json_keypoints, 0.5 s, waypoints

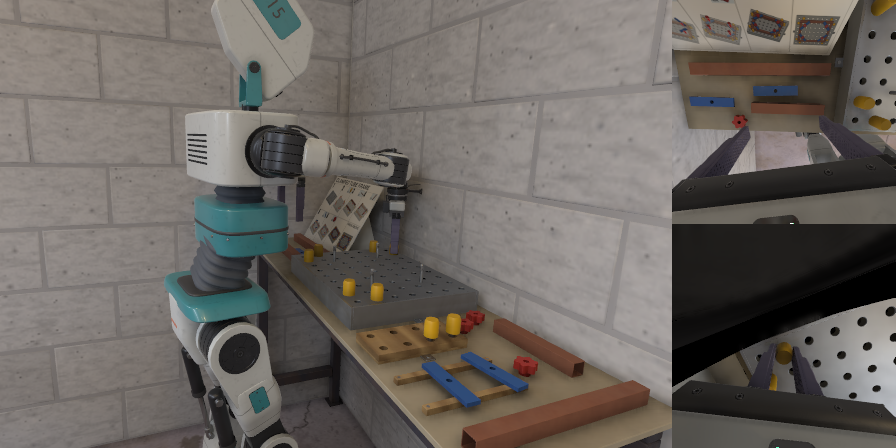R 571 -8 75, 0 0 -100, -64 -77 0, 29. L 329 280 158, 0 0 -100, 0 -100 0, 128. Base. Camera -353 -1058 424, 54 82 -19, 84 -54 3
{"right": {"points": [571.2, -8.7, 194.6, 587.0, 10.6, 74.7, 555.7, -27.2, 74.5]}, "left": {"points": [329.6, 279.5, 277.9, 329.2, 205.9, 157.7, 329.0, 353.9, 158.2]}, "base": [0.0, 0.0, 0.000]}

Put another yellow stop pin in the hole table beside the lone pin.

{"right": {"points": [571.1, -8.8, 194.6, 591.5, 16.0, 74.7, 551.2, -32.6, 74.5]}, "left": {"points": [329.8, 279.2, 277.8, 329.3, 205.6, 157.6, 329.1, 353.6, 158.1]}}
